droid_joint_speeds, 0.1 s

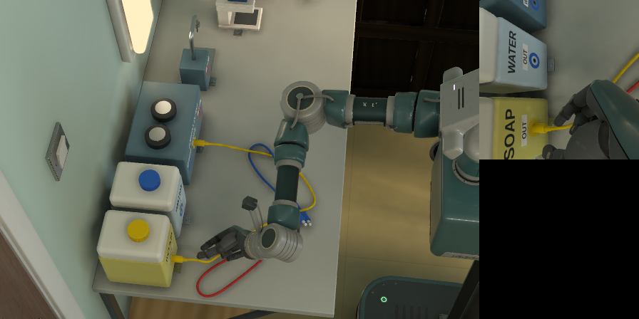R joints 82 8 -98 98 -144 96 41, 591 98 104, 87 33 -38, 1 -76 -65, 14, tips 15 26 124, 15 68 125, 7 43 73, -10 41 66, -22 40 59. Torso joints 632. Base. Camera 333 853 1736, 11 -52 -85, -99 -14 -4

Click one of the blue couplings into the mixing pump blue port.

[0.00, 0.00, 0.00, 0.00, 0.00, 0.00, 0.00, 0.85, 0.000, 0.000, 0.000, 0.000, 0.000, 0.000, 0.000, 0.000, 0.000, 0.000, 0.000, 0.000, 0.000, 0.000, 0.000, 0.000, 0.000, 0.000, 0.00]
